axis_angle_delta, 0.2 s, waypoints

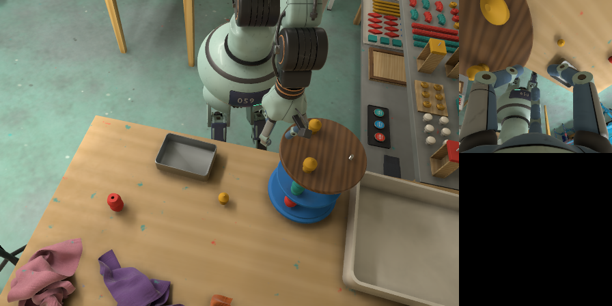R 386 -17 304, 1 -1 -100, -29 -96 0, 46, tips 0 -31 146, 27 15 147, -27 15 146. Base. Camera 828 -226 962, -51 12 -85, 13 99 6

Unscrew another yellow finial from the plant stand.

position: -1.1 4.1 3.1; rotation: 0.03 0.00 -1.00 17.5; thumb: 0.0 0.0 0.0; index: 0.0 0.0 0.0; middle: 0.0 0.1 0.0
base: 0.0 0.0 0.0
